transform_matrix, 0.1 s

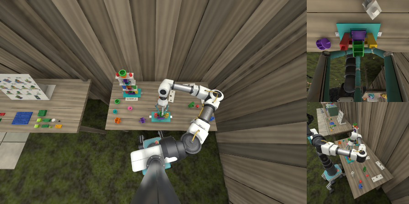R 330 -148 146, -39 10 -91, -65 -73 20, 26, tips 0 -23 199, 22 13 199, -8 5 195. Base. Camera 113 -21 1081, 35 -8 -93, -23 -97 0
matrix: 0.647 -0.655 -0.391 0.330 -0.676 -0.730 0.103 -0.148 -0.353 0.197 -0.915 0.146; gripper: 0.026; thumb: 0.000 -0.023 0.199; index: 0.022 0.013 0.199; middle: -0.008 0.005 0.195
base: 0.000 0.000 0.000

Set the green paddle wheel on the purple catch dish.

matrix: 0.647 -0.655 -0.391 0.330 -0.676 -0.729 0.104 -0.148 -0.353 0.197 -0.915 0.139; gripper: 0.011; thumb: 0.001 -0.004 0.194; index: 0.002 -0.010 0.189; middle: -0.007 0.004 0.195
